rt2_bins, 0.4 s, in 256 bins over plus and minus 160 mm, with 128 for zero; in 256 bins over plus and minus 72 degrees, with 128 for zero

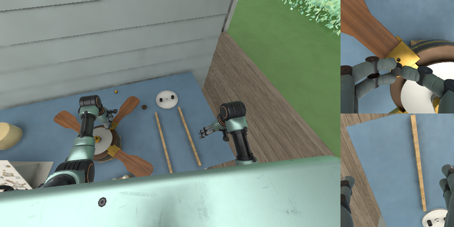R 357 -271 247, 0 0 -100, 0 100 0, 126, tips 0 -75 146, 12 74 147, -12 74 147. L 527 325 170, 7 1 -100, -99 -8 -7, 6, tips 0 14 129, 12 -9 131, -12 -9 131. Base. Camera 119 -7 917, 50 -5 -87, -10 -99 0

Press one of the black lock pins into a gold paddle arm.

0 128 128 128 128 128 128 0 128 128 128 128 128 128 128 128 128 128 128 126 128 128 128 255 128 125 126 128 131 126 128 132 125 128 128 128
